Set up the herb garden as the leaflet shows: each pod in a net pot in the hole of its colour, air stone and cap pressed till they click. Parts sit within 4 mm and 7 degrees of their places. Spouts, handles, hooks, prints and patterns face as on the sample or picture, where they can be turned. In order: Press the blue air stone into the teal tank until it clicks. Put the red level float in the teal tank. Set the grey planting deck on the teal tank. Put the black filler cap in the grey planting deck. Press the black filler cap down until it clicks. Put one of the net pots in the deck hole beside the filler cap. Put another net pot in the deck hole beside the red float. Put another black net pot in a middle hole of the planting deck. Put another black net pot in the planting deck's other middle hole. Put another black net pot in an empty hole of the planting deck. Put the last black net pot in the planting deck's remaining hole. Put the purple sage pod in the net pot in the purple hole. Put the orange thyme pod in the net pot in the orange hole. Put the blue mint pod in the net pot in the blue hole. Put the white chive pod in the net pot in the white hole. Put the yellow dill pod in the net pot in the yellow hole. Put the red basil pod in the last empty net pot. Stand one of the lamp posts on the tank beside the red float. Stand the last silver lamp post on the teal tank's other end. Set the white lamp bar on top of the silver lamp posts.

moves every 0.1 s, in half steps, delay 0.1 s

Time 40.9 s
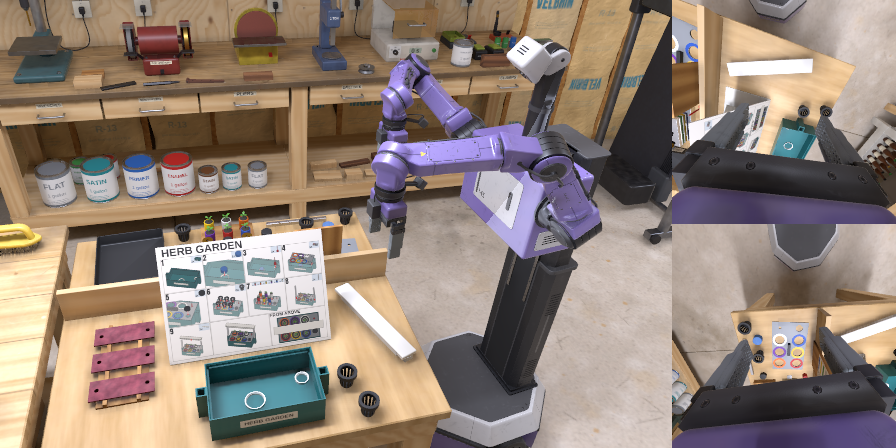C536 R545713616500600500538500408094e565669697 L534706512500600500538500407094e618647519

hold
R500496500 L500496500
R500484500e500484500 L500484500e500484500
R500468500e500468500 L500468500e500466500
R500450500e500452500 L500450500e500452500
R502438500e502444499 L502438500e500448502
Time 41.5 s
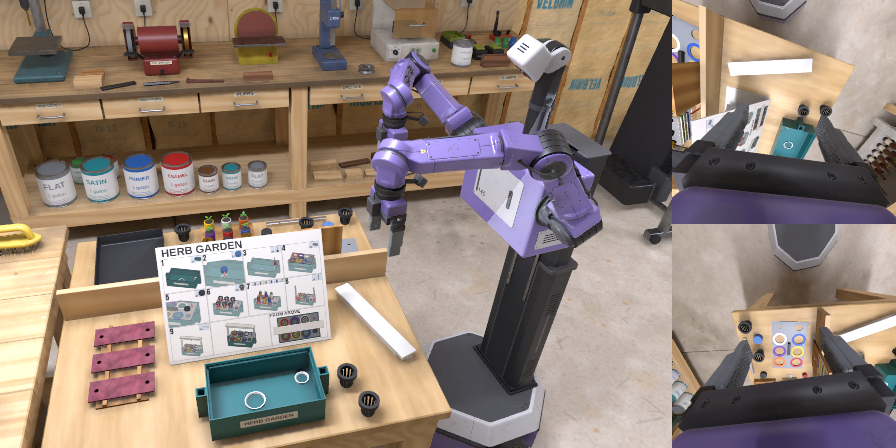C536 R545712616500600500538500408094e565666697 L534704512500600500538500407094e618644519

R502438500e502444499 L502438500e500448502
R502444500e502446499 L502444500e500448500
R500448500e500448500 L500448500e500450500
R500450500e500450500 L498452500e500450500
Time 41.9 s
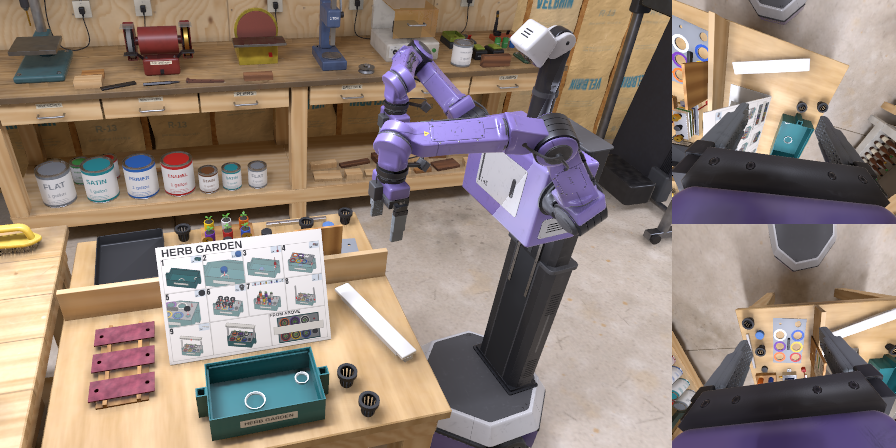C536 R545700617500600500538500408094e566657697 L535692513500600500538500407094e618635519

R500452500e500450500 L500452500e500450500
R500452500e500450500 L500452500e500450500
R500452500e500450500 L500450500e500450500
R500458500e498454501 L500458500e500450498
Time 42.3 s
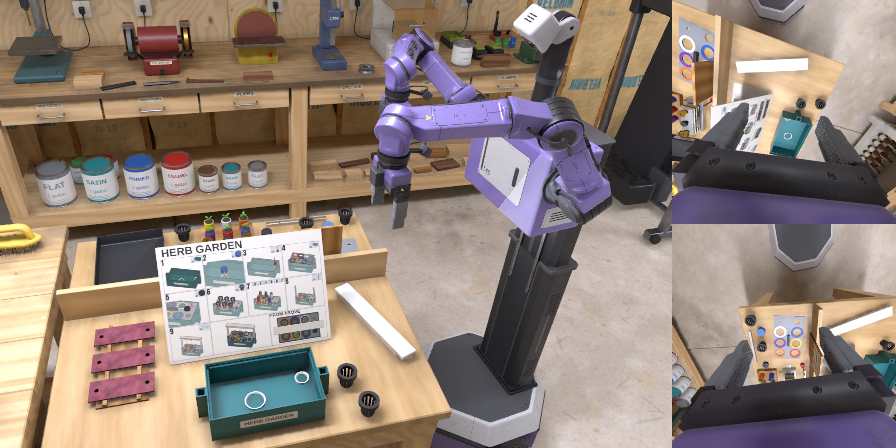C536 R545691617500600500538500408094e566648697 L534683512500600500538500407094e618626519

R500472500e496464501 L500472500e500460498
hold
R500496500
hold
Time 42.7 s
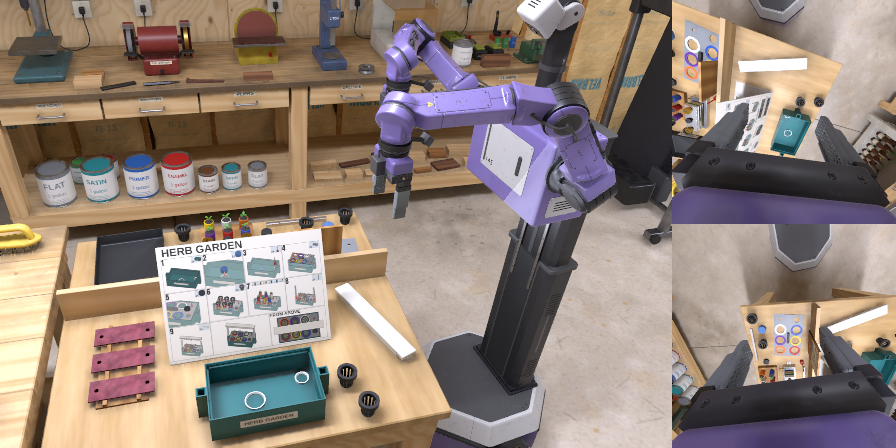C536 R545686617500600500538500408094e565641697 L534678513500600500538500407094e618619519

hold
hold
R488510514 L504512519500518502464
R474524531 L507528541499538506500
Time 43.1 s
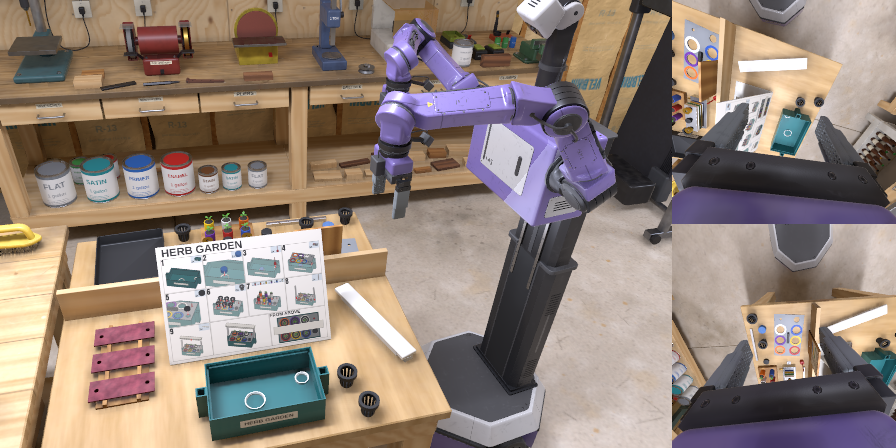C536 R545685617500600500538500408094e565641697 L534678513500600500538500407093e618619519

R454542553 L511550566498562508500
R440554568 L512562585497578512500
R433560578 L513570598499588512500
R431562580 L514572602503592513500
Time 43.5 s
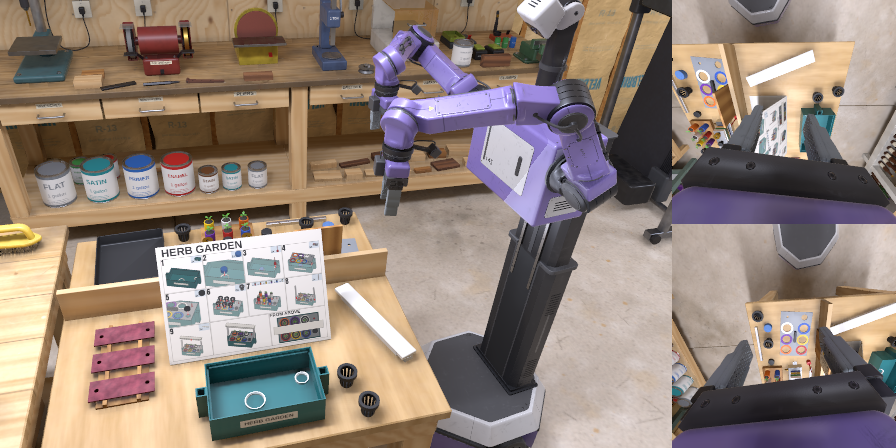C536 R536693626500600500538500408094e566648703 L536687524495600500500500400058e621617518

R431564580 L516572603505592512500e497514468
R430564578 L517574601507592512500e486524464
R430562578 L517574601507592512500e476532465
R433558574 L518574603510592511500
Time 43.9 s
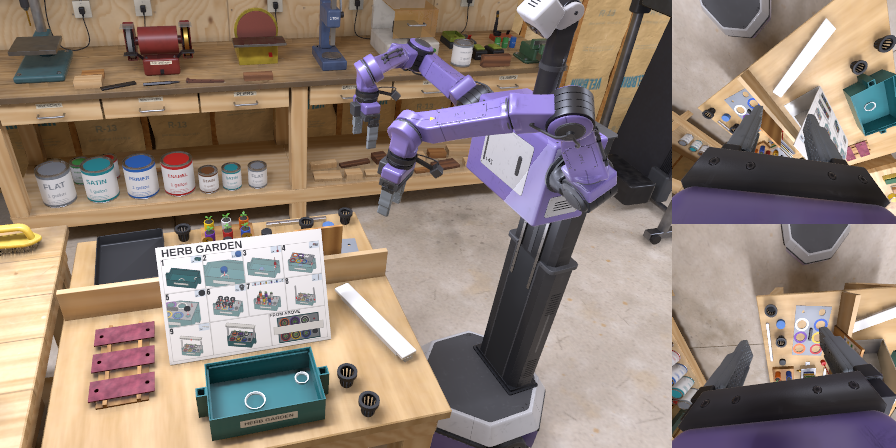C536 R526703638500600499538499408094e568660710 L538698541489599506452500412058e621619514

R446548563 L520572604510592509500
R460536548 L520572604511592507500
R477520525 L520572602513592505500
R489508510 L522574602514592503500
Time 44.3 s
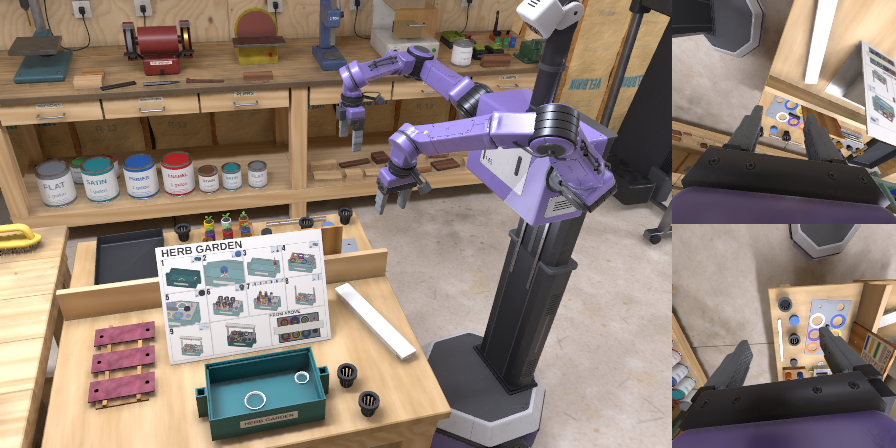C536 R515713651500600500538500408094e570666713 L542713562492598519409500459058e614627509

L525574601514590501500
L525574601514590501500
L525572601515592499500e428596526
L525574601513592497500e428604542
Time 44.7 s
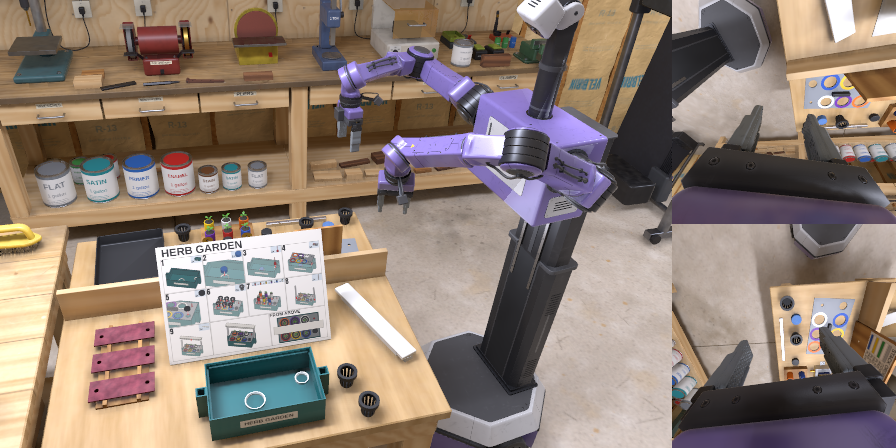C536 R514713651500600500538500408094e570667713 L546727580504596528401500515058e602640510

L524576596514588495500
L524578586512580495500
L518570562507558496500
L512560536505534497500
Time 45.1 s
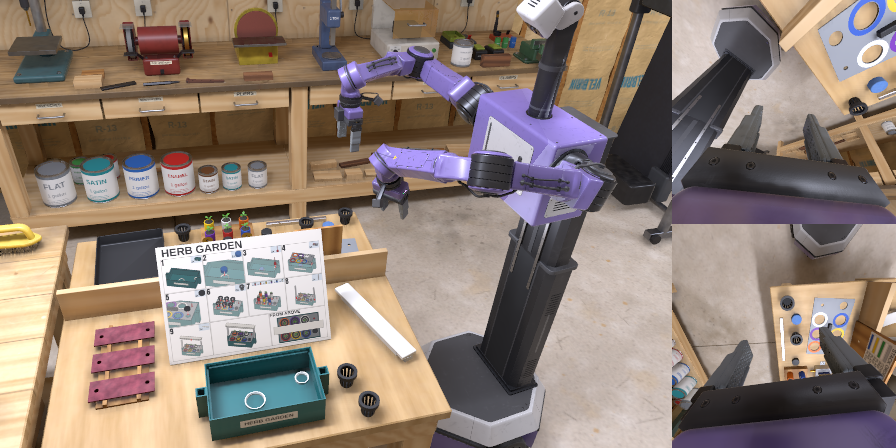C536 R514713651500600500538500408094e570667713 L550739595521593528419500559058e590658519

L505538514502514500500
hold
hold
L500500498500500500500
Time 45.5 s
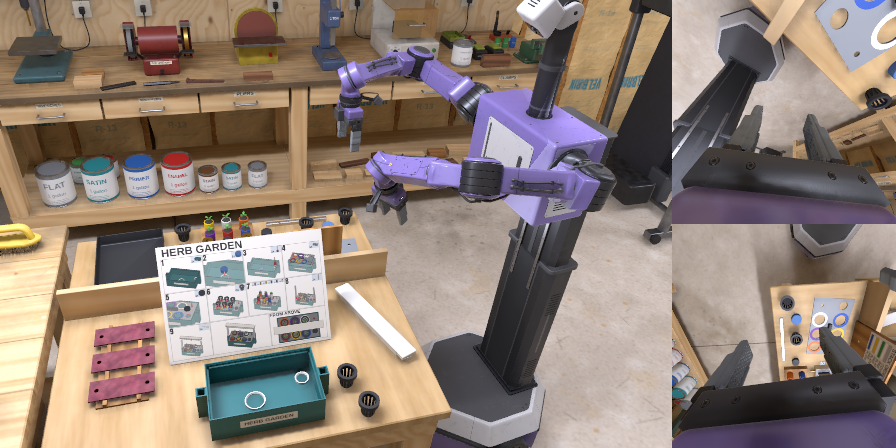C536 R514713651500600500538500408094e570667713 L551747599527593527430500571058e587665525

hold
hold
B501500499
B508500493
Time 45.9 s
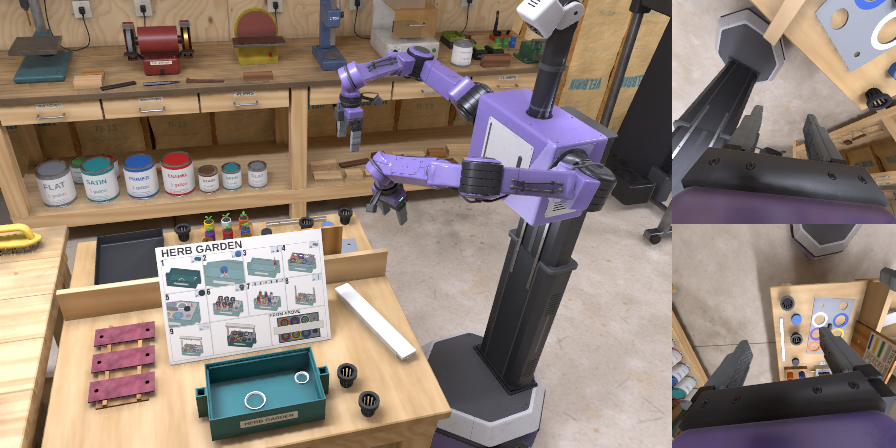C536 R514713651500600500538500408094e570667713 L551747599527593527430500571058e587665525

B522500481
R496502499 B538499468
R490506500 L490504500 B550498458
B556498453
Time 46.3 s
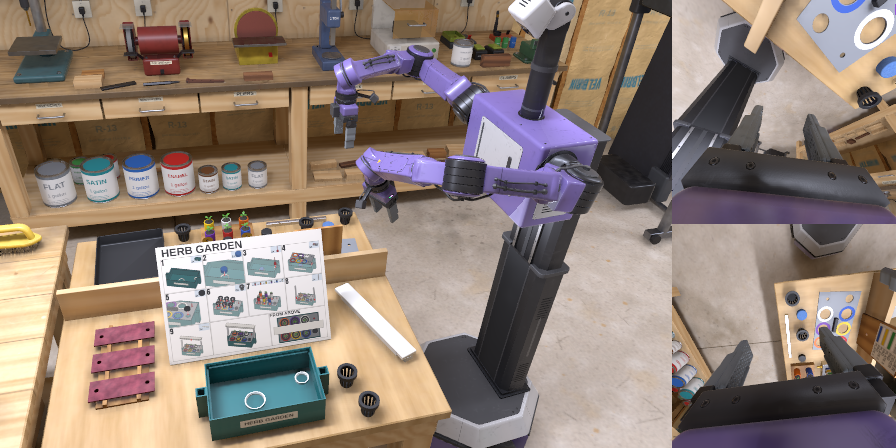C536 R509712656499600500532500405094e568667714 L542746602528593525435499576058e575665525

R493504503 B557498453
B552498456
B543498463
R508496500 B529499476
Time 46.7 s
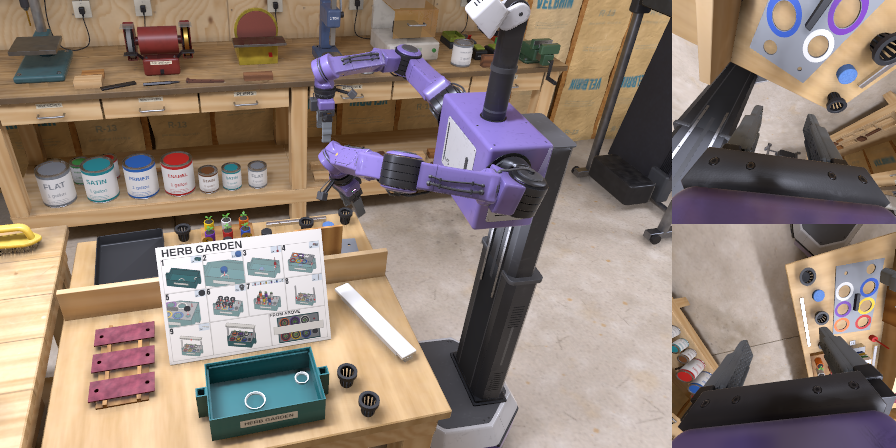C536 R493714668500600500519500402094e562667717 L519747609532593521445500584058e543665529

B514500490
R506496496 L506498496 B507500490
L508496496 B511499476
L504498500 B521499457
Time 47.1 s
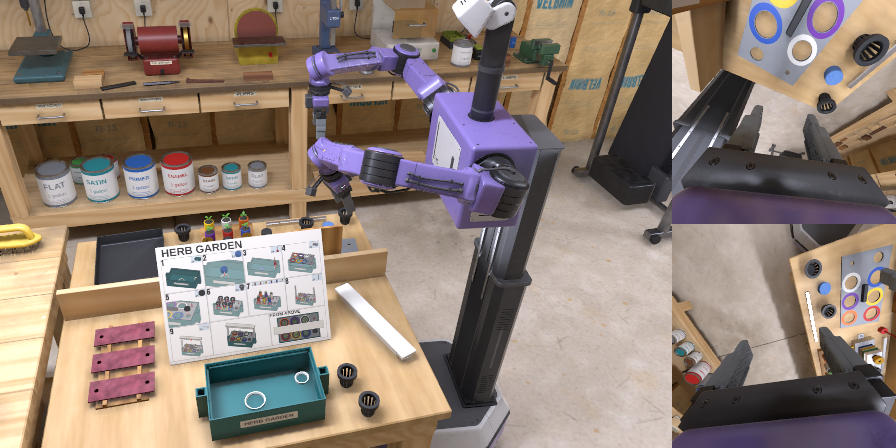C536 R490713671500600500515500401094e560667718 L514747612533593519449500586058e531665531

R494504506 B528498444
B532498438
R494504505 B532498438
B528498447
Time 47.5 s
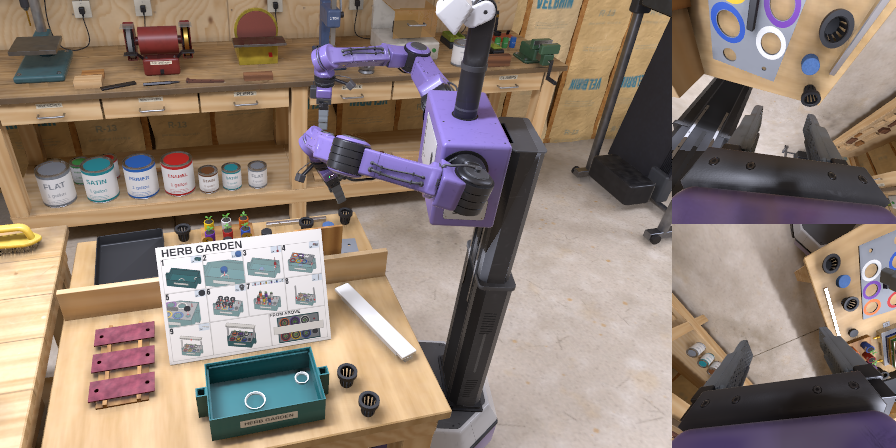C536 R493714691500600500498500400094e570667724 L507747628535593513464500593058e512665543

B520499460
B510499480
hold
R500498494 L501498496
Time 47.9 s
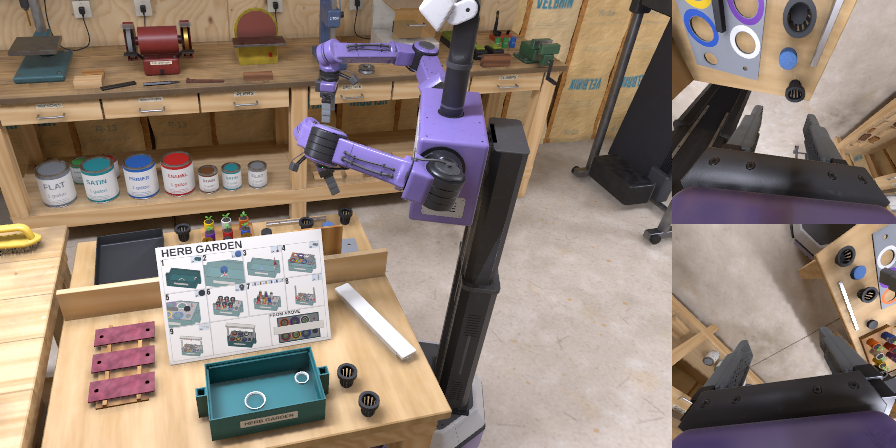C536 R497713701500600500488500401094e577667727 L504747638536593510474500597058e498665555

hold
hold
hold
B500500500 E503500
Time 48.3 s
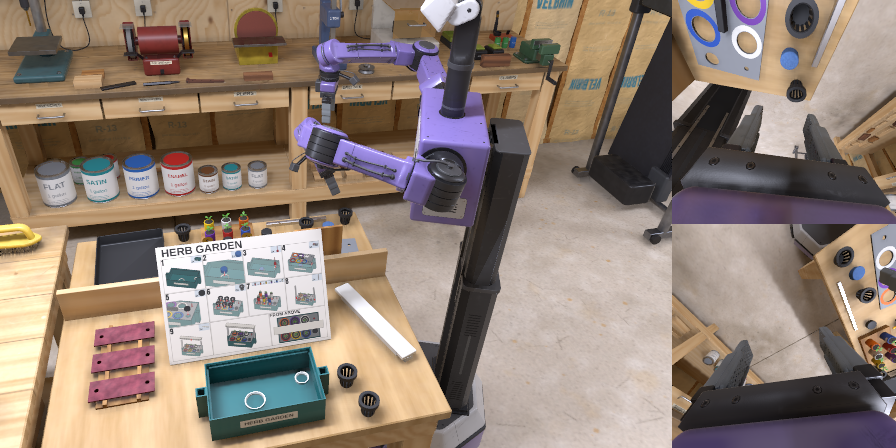C536 R497713700500600500488500401094e576667727 L504747637536593510474500596058e498665555

E521502
E551504
E579506
E593507
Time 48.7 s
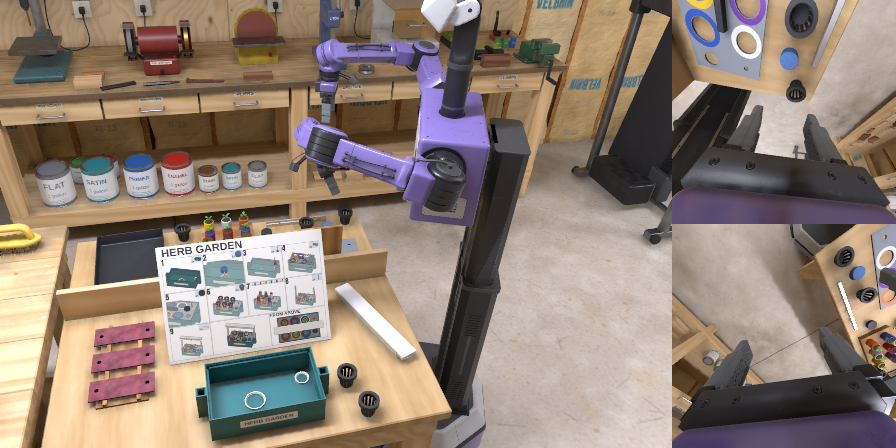C536 R497713700500600500488500401094e576667727 L504747637536593510474500596058e498665555

E584506
E556504
hold
hold
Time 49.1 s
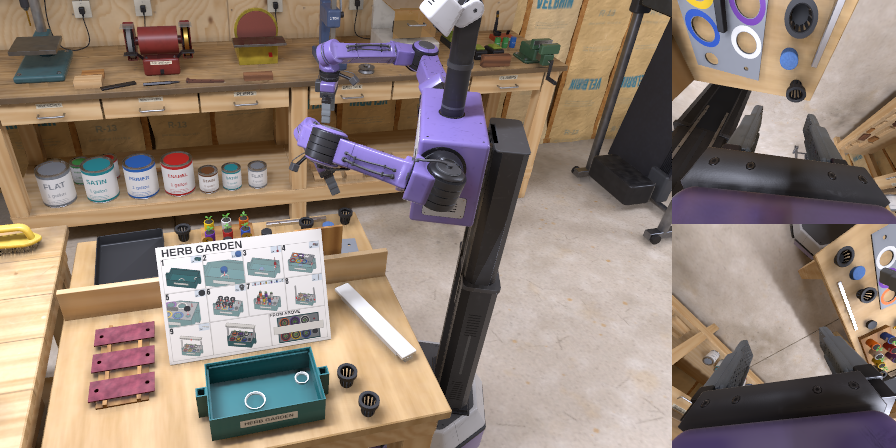C536 R497713700500600500488500401094e576667727 L504747637536593510474500596058e498665555

hold
hold
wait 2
L500518500
L498538500
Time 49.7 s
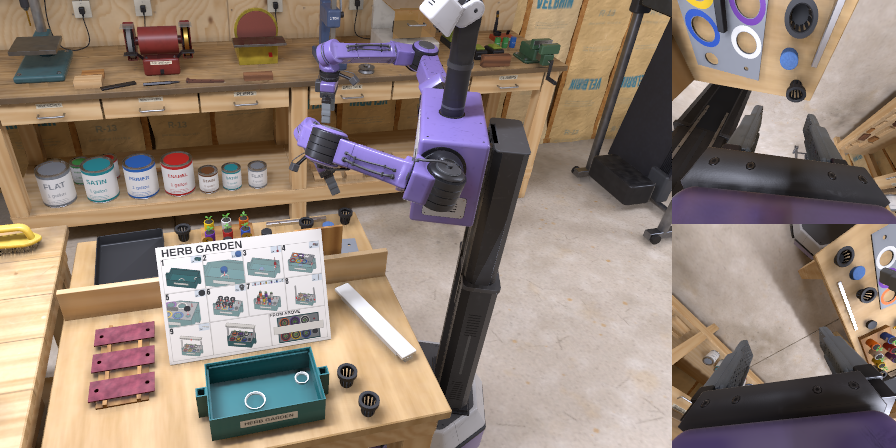C536 R497713700500600500488500401094e576667727 L504747637536593510474500596058e498665555

L496566499
L496584499
L494594499
L496590499
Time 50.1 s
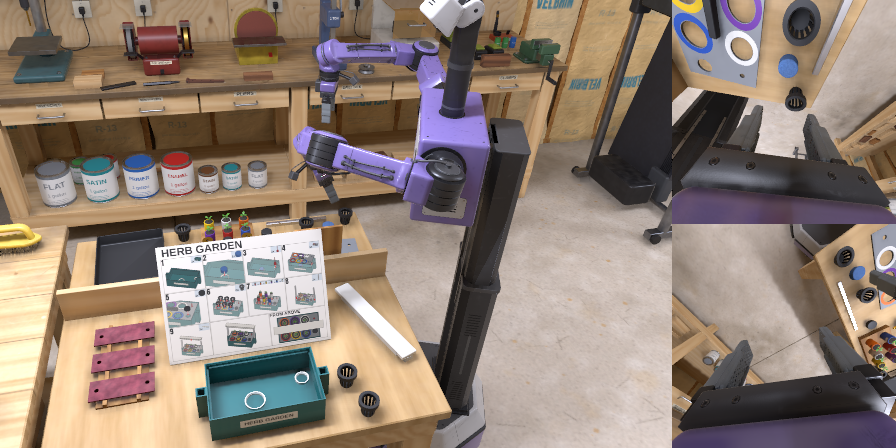C536 R497713700500600500488500401094e576667727 L503757637536593510474500596058e498671557

L496572499
L500552500
L500528500
L500514500
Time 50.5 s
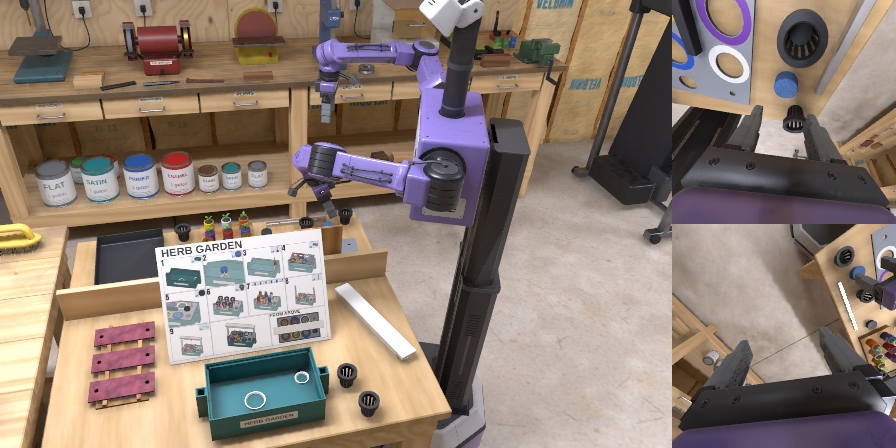C536 R497713700500600500488500401094e576667727 L503770637537593510474500596058e499679560

hold
hold
hold
L502516498
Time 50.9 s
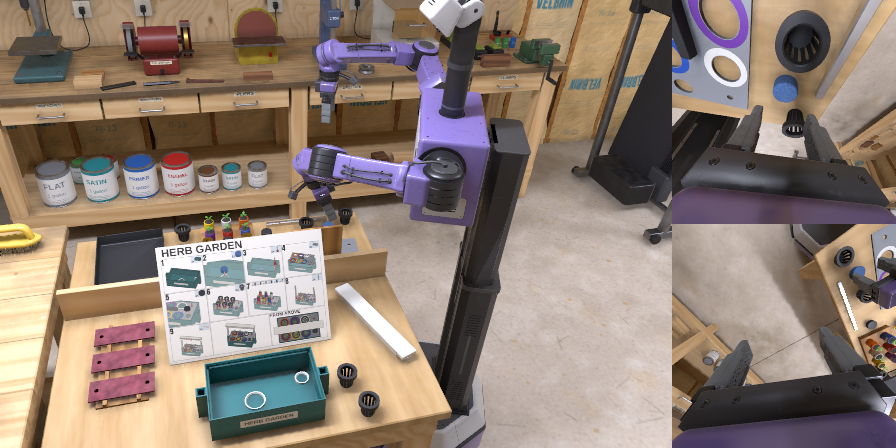C536 R497713700500600500488500401094e576667727 L503772637536593510474500596058e499681560

L505534497
L507550497e506536509
L504554499e508540510
L502550500e509540508
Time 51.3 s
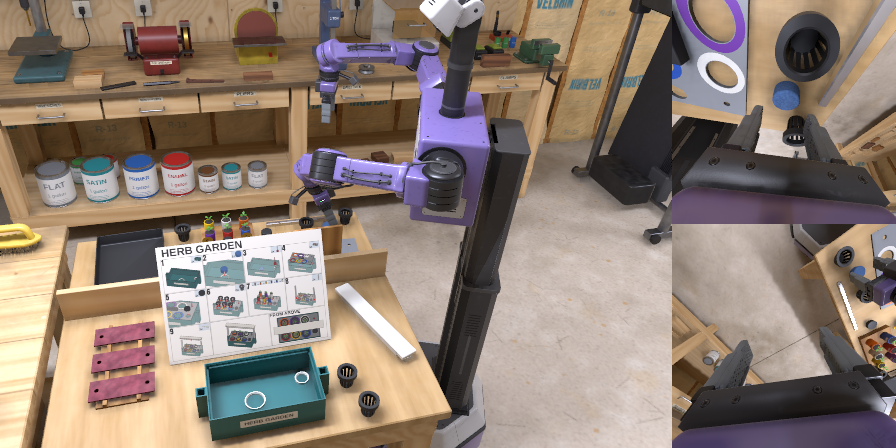C536 R497713700500600500488500401094e576667727 L504778637536593510474500596058e500684561

L500540500
L500522500
hold
hold
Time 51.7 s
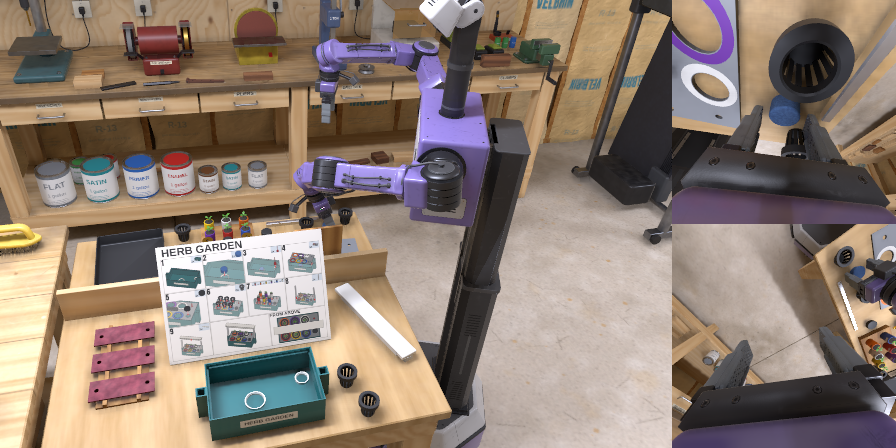C536 R497713700500600500488500401094e576667727 L504785637536593510474500596058e501690562

hold
L500502500500500500470
L500500500
L500480498
L499454496
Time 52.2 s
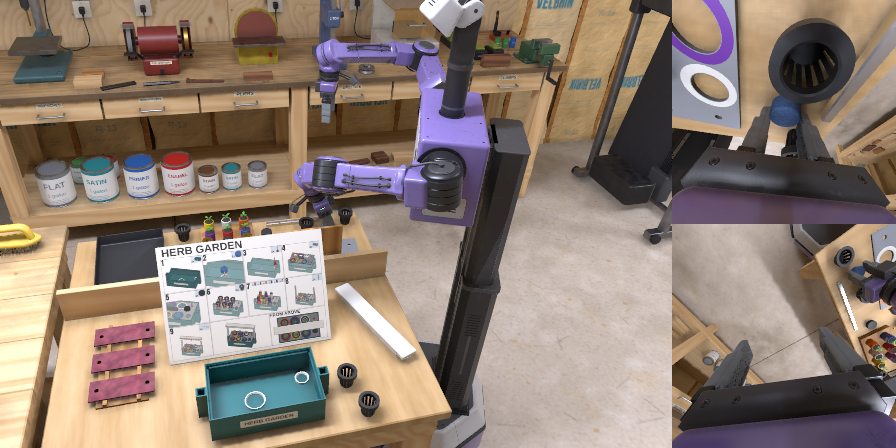C536 R497713700500600500488500401094e576667727 L504785637536593510474500596038e502690562

L494424478500494502500
L490408457500488502500
L484406434500482500500
L482408415500478498500e477416398
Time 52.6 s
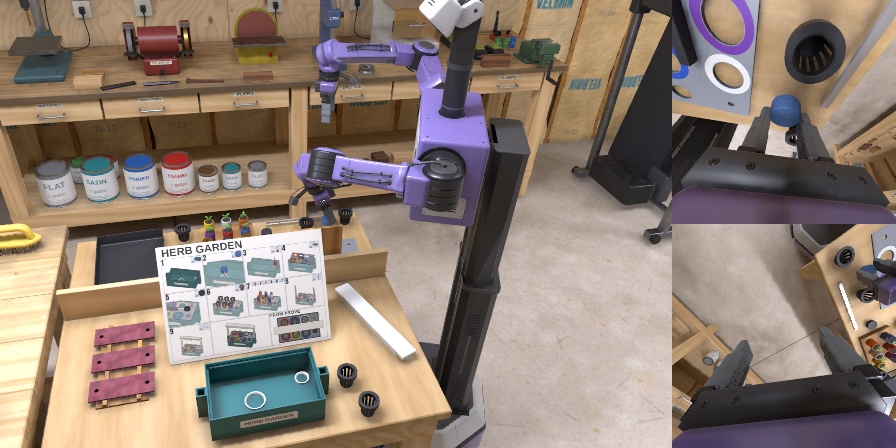C536 R497713701500600500488500401094e576667727 L503774634535593511470500596038e498680557

L477412406498474498500e485424387
L478414402498474498500e496428383
L478414402498474498500e508428387
L478414402498474498500
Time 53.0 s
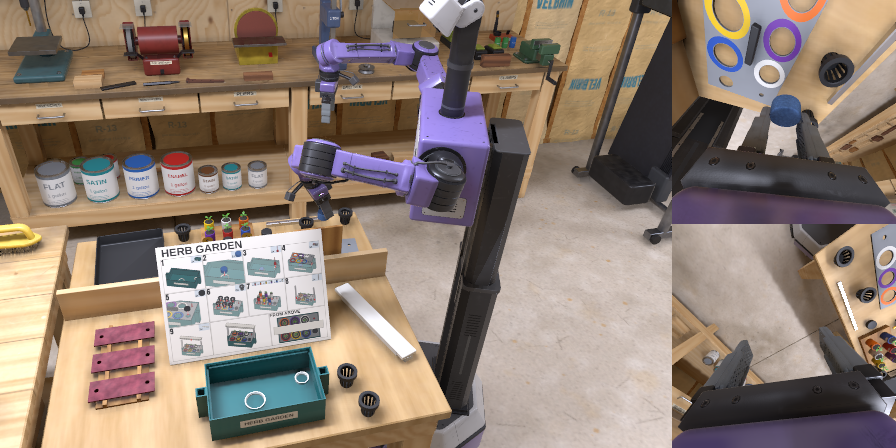C536 R497713700500600500488500401094e576667727 L499758618533593516457500590038e495665538

L478414404500474500500
L478414402500474500500
L476416402498474498500
L476414402498474498500
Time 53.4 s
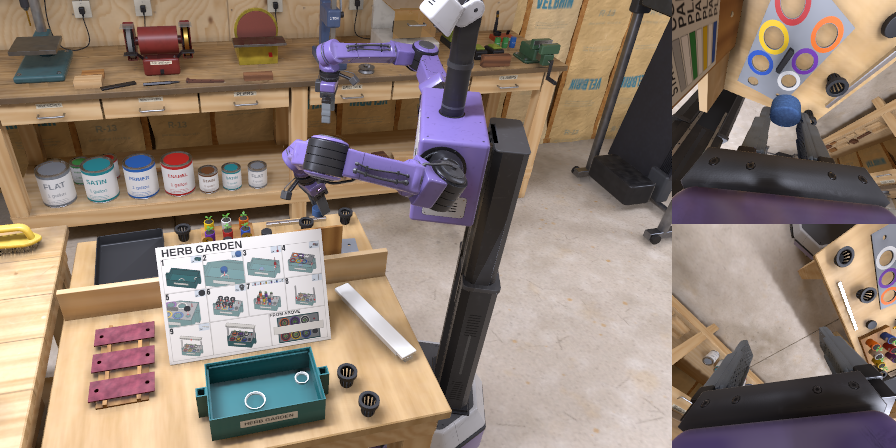C536 R497713700500600500488500401094e576667727 L495743601530593522442499582038e500653518

L476416402498474498500
L478414402500474500500e568474399
L476414402498474500500e572484404
L476414402498474500500e574490410
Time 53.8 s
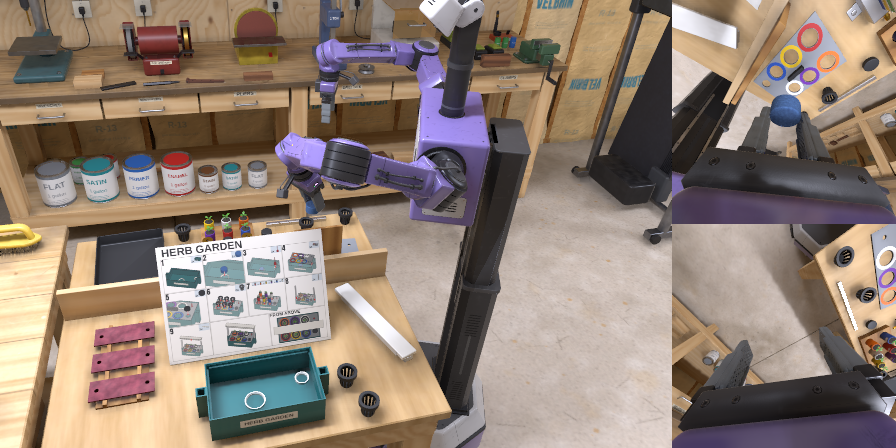C536 R497713700500600500488500401094e576667727 L491728584526593526430499571038e510645499

L477418400498474498500
L475424395500472498500
L473436389498470498500
L472450383498470500500
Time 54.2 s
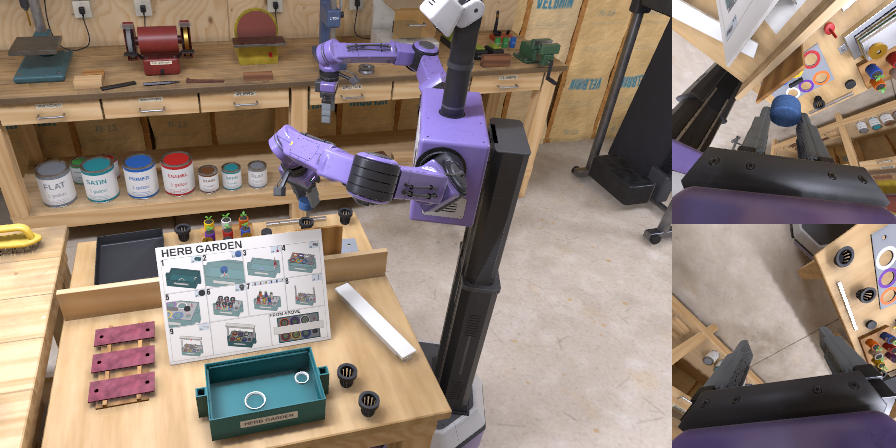C536 R497713700500600500488500401094e576667727 L487715568522593530420500561038e524644483

L471472376498470500500
L469494374498468500500
L467520374498468500500
L469538378498470498500
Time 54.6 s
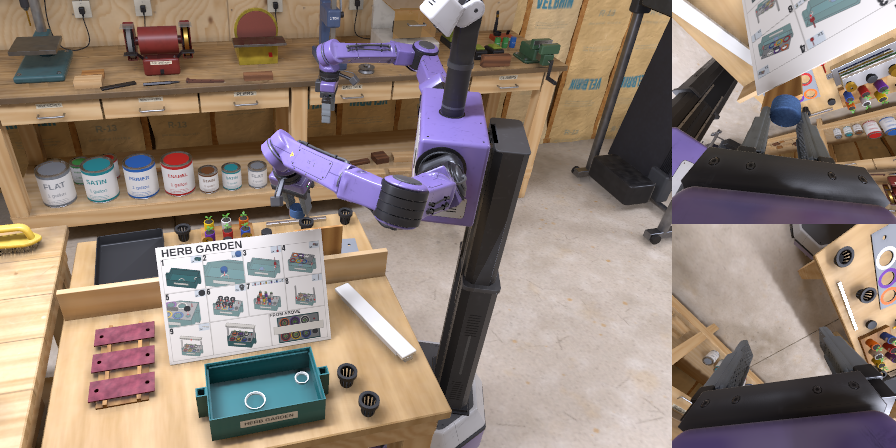C536 R497713700500600500488500401094e576667727 L483706548516593534411499545038e537651472

L470556382498472500500
L471566384498472500500
L473572387498472500500
L475572387498472500500
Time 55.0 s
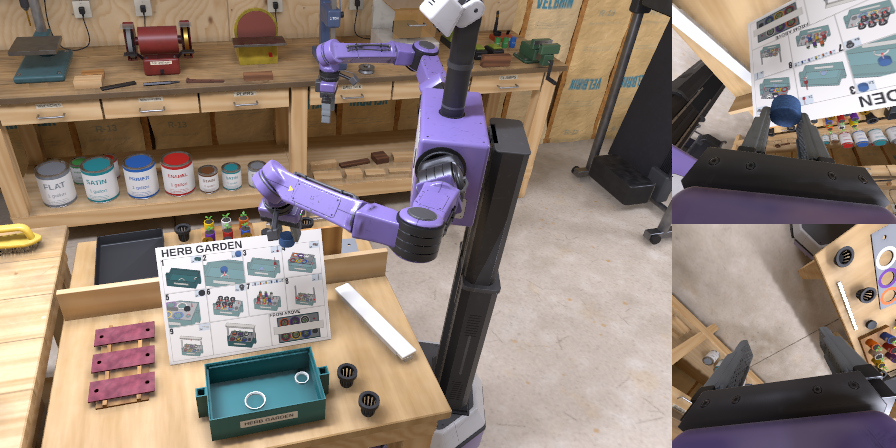C536 R497713700500600500488500401094e576667727 L476715524510593536403500526038e545664464

L475572389498474500500
L475574389498474500500
L473574389498472500500
L473574387498472500500
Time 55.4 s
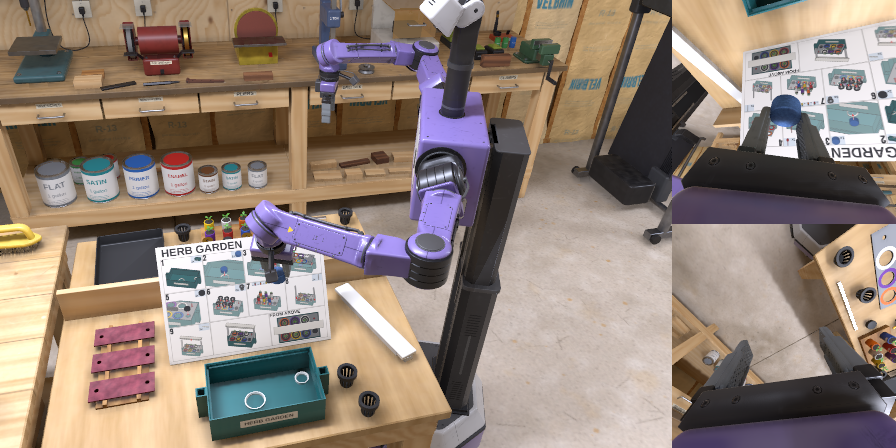C536 R497713700500600500488500401094e576667727 L472726507504593537401500512038e551677462

L473574387498472500500
L473572387498472500500
L475572385498472500500
L473572385498474502500
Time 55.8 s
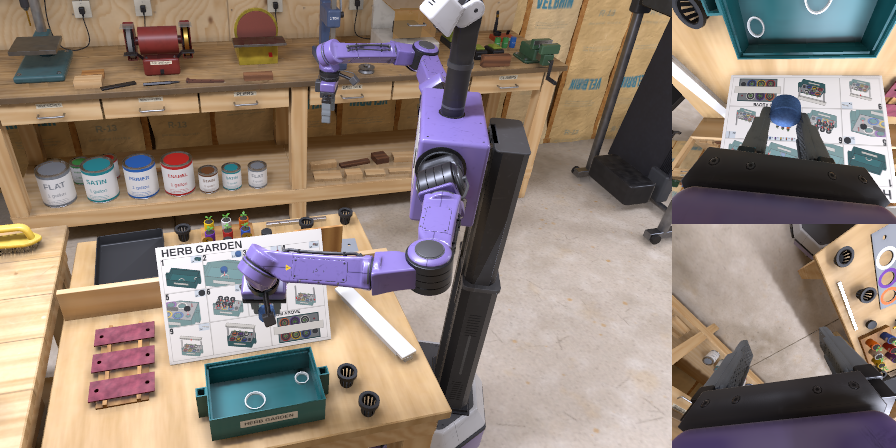C536 R497713700500600500488500401094e576667727 L467740486498592538400501493038e551679462

L475574389498474502500e450456515
L475574399498476502500e437466522
L481568427498482502500
L488558457
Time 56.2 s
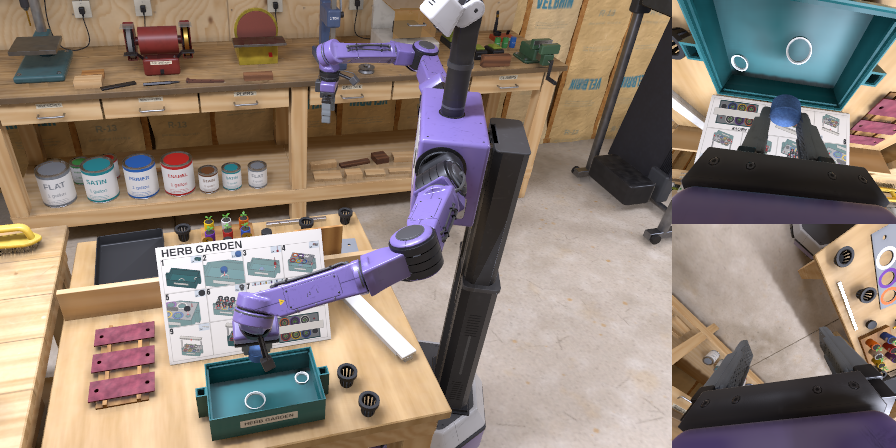C536 R497713700500600500488500401094e576667727 L463753467492592537403501477038e543671464

L496540481
hold
hold
L500500498
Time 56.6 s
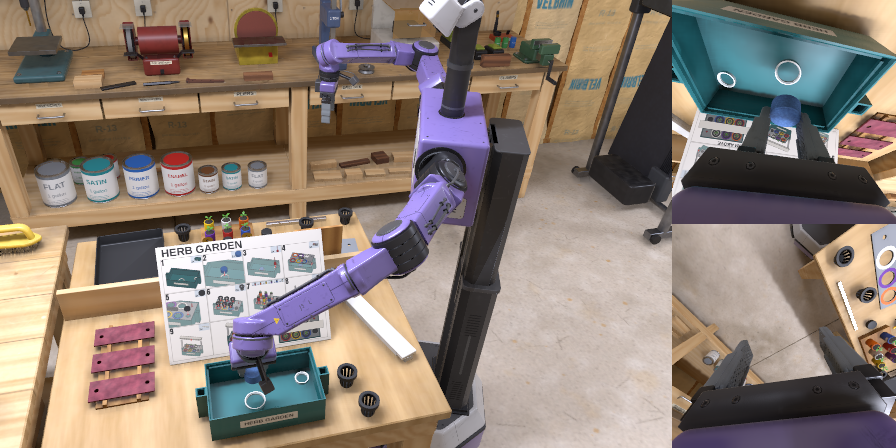C536 R497713700500600500488500401094e576667727 L461761461490593536404500473038e537671467

hold
hold
hold
L502520502
L501542506
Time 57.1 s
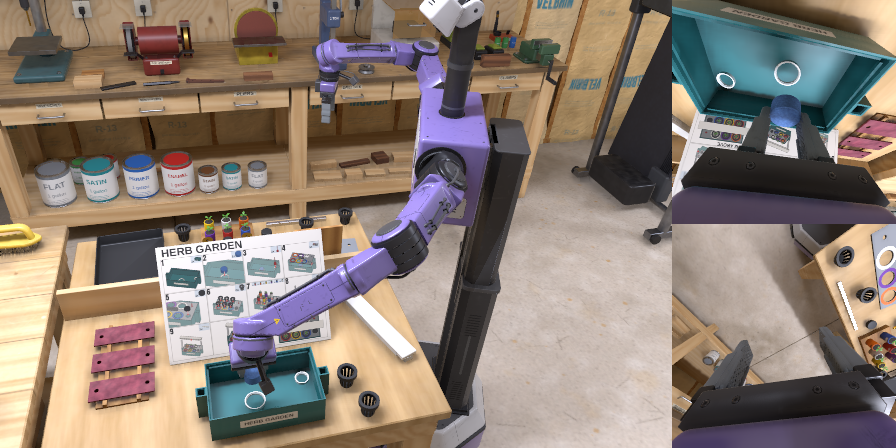C536 R497713700500600500488500401094e576667727 L461761461490593536404500473038e537671467

L501564506
L499574506
L500578502
L500574502
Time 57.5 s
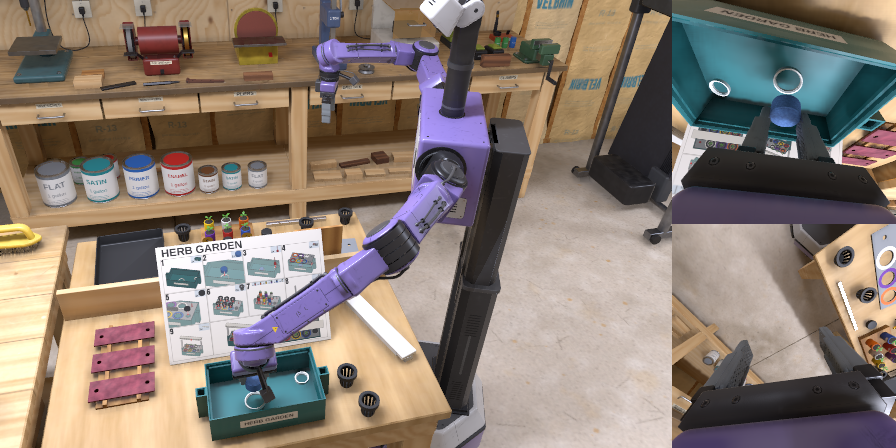C536 R497713700500600500488500401094e576667727 L461769462490593536404500474038e532674469

L500560500
L502546500
L500532500
L500524500
